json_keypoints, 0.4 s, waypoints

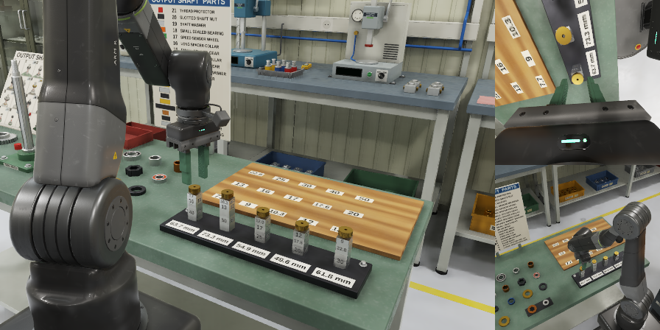R 418 70 110, 0 0 -100, -98 18 0, 38. Base. Camera -263 -441 468, 81 45 -37, 50 -87 2
{"arm": {"points": [418.3, 70.1, 229.6, 446.4, 64.8, 109.5, 389.8, 75.3, 109.6]}, "base": [0.0, 0.0, 0.000]}

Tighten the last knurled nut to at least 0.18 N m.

{"arm": {"points": [394.6, 18.6, 266.1, 445.9, 37.9, 146.2, 343.5, -0.3, 146.0]}, "base": [0.0, 0.1, 0.000]}
